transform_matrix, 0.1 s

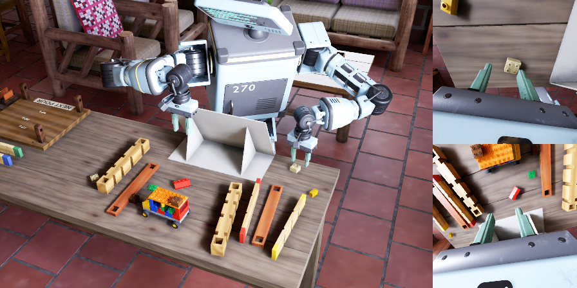R 383 -340 308, 1 -2 -100, -62 -78 1, 42. L 343 130 62, 0 0 -100, -75 -66 0, 51. Base. Camera 1785 -447 1244, -80 13 -58, 18 98 -2
right matrix: 0.783 -0.622 0.008 0.383 -0.622 -0.783 -0.018 -0.340 0.017 0.010 -1.000 0.308; gripper: 0.042
left matrix: 0.664 -0.748 0.001 0.343 -0.748 -0.664 0.001 0.130 0.000 -0.001 -1.000 0.062; gripper: 0.051
base: 0.000 0.000 0.000

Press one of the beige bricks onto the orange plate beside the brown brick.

right matrix: 0.783 -0.622 0.008 0.383 -0.622 -0.783 -0.018 -0.340 0.017 0.009 -1.000 0.308
left matrix: 0.617 -0.787 0.000 0.342 -0.787 -0.617 -0.008 0.124 0.007 0.005 -1.000 0.054
